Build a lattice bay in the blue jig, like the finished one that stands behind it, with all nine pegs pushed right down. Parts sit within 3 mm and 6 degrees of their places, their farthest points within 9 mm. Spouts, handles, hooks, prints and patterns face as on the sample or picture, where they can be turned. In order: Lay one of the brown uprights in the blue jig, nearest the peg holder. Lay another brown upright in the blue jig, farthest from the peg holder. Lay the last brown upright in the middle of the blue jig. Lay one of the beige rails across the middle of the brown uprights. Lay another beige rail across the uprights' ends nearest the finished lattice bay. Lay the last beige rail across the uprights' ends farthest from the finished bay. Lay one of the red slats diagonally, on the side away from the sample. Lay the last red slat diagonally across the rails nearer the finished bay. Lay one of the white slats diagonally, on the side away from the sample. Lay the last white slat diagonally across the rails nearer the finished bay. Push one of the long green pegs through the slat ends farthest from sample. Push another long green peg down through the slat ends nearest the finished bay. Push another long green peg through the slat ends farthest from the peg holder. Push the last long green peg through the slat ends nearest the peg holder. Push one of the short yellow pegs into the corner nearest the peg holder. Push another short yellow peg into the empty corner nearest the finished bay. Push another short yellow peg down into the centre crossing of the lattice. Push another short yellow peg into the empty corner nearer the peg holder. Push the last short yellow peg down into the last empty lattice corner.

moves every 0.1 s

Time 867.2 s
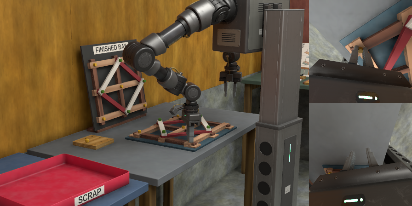C513 R600634883500600500595500468034e617542937 L538658754500600500476500597014e484561719

L500500500500500500508
hold
hold
L500499500
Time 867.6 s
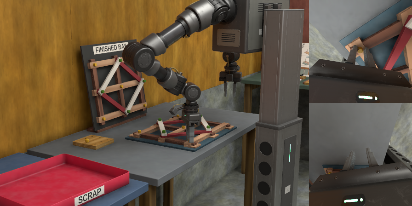C513 R600634883500600500595500468034e617542937 L538658754500600500476500597022e484561719

L500495500
L500491500
L500490500
L499492500
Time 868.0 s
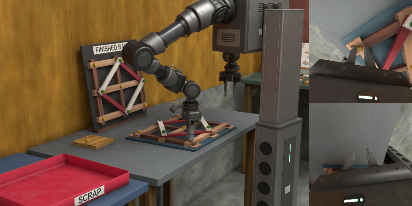C513 R600634883500600500595500468034e617541937 L538655754500600500476500597022e483560719

hold
hold
L500500500
L500500500500500500478
hold
